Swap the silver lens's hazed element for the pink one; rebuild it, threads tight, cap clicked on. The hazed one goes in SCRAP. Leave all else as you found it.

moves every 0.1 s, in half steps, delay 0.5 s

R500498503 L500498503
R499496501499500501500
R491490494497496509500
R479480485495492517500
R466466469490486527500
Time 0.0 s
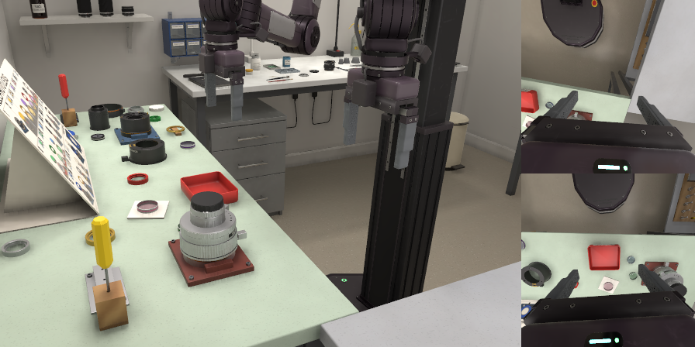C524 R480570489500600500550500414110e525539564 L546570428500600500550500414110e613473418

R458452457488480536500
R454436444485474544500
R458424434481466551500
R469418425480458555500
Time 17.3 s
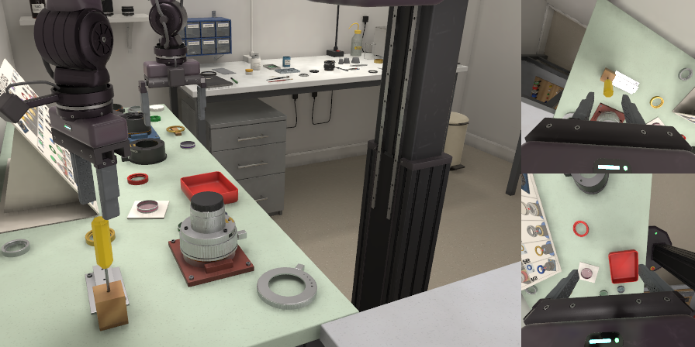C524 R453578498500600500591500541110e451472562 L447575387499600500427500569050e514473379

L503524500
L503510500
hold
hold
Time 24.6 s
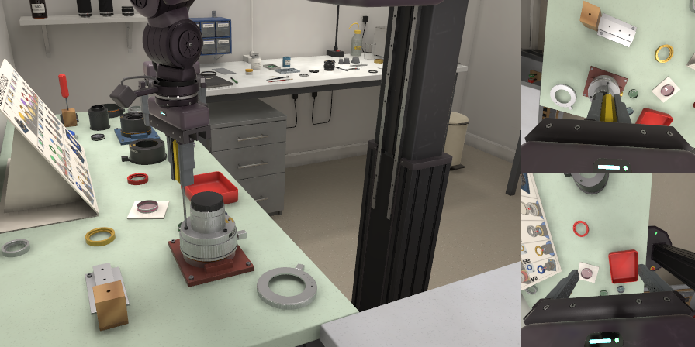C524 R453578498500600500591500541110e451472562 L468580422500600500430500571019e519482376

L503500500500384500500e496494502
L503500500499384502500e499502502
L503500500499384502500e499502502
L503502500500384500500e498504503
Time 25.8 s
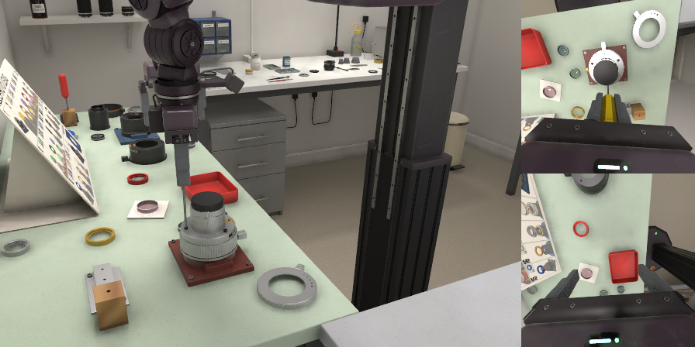C524 R453578498500600500591500541110e451472562 L469580422500600500529500404019e520486376

L503482500500554500500e487460500
L503492500500596500500e488466503
L503498500500612500500e489474504
L501500498500614500500
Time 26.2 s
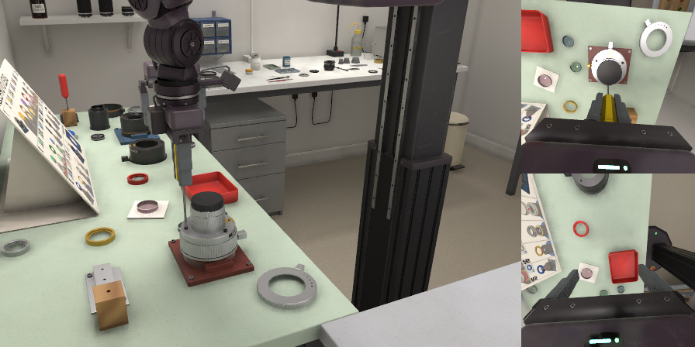C524 R453578498500600500591500541110e451472562 L469580422500600500539500408019e520487376

L500500500500616500500
L500498500500616500500
L503498500500616500500
L503500500502616501500
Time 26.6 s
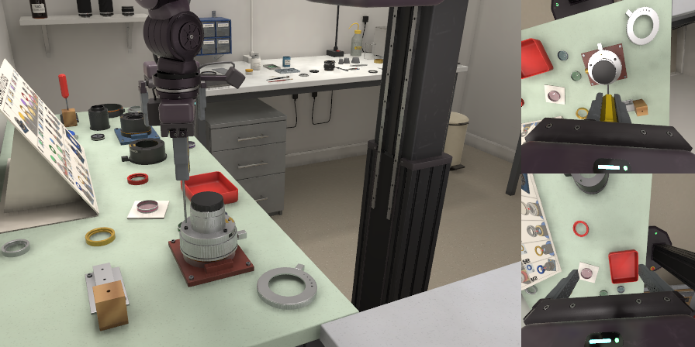C524 R453578498500600500591500541110e451472562 L469577422500600500499500400019e519481375

L503500500500616500500
L502498501500616500500e483470515
L502498501500616500500
L502500501502616501500
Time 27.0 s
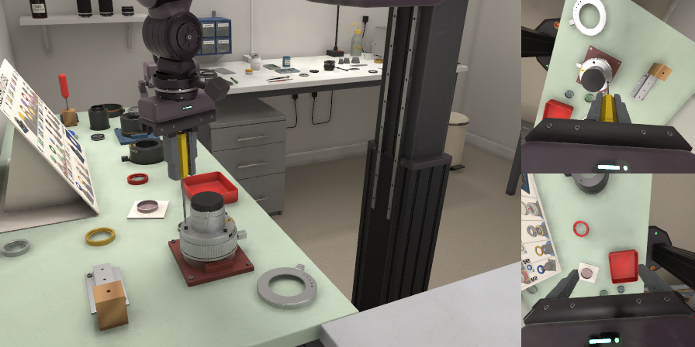C524 R453578498500600500591500541110e451472562 L468577422500600500422500438019e517476376

L503500500502616501500e486472517
L503498500500616500500
L503498500500614500500
L503498500500616500500e490486513
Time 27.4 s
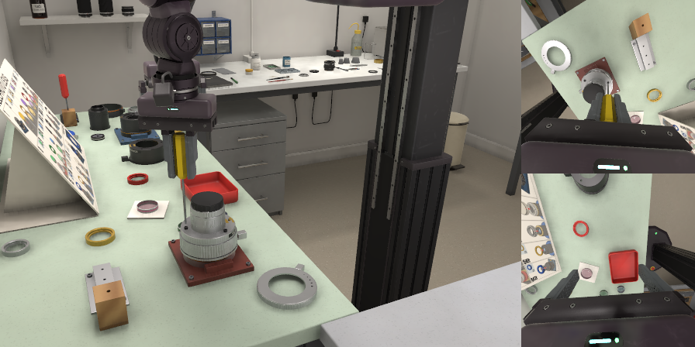C524 R453578498500600500591500541110e451472562 L469577422501600500402501522019e515470378

L504500501502616501500e495498506
L503500502502616501500e500508497
L503500500500616500500
L504500498500614500500e495498506
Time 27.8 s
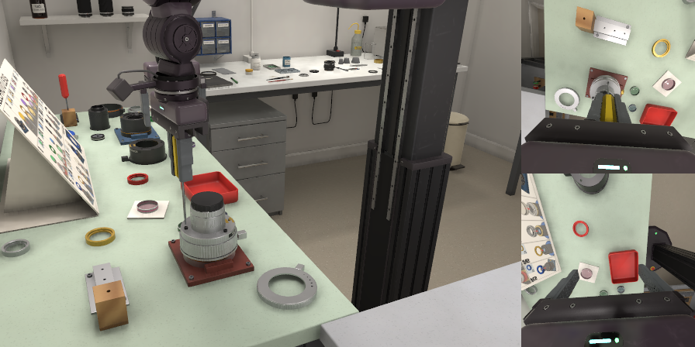C524 R453578498500600500591500541110e451472562 L468578422500600500456500590019e512464381

L503500500502616501500e502510497
L503498500500616500500e500508500
L503498500500616500500e496502505
L504498501500608500500
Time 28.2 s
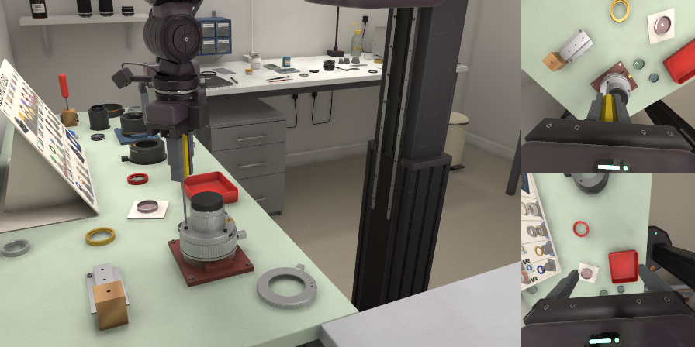C524 R453578498500600500591500541110e451472562 L468578423500600500542500591019e511462382

L503498500500566500500
L503500500500522500500
L503498500
hold
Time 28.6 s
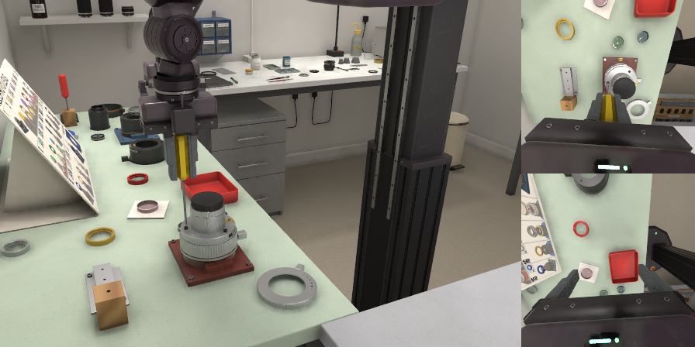C524 R453578498500600500591500541110e451472562 L468578422500600500597500524019e511462382

L503500500
L503506500
L503512500500492500500
L503510500500452500500
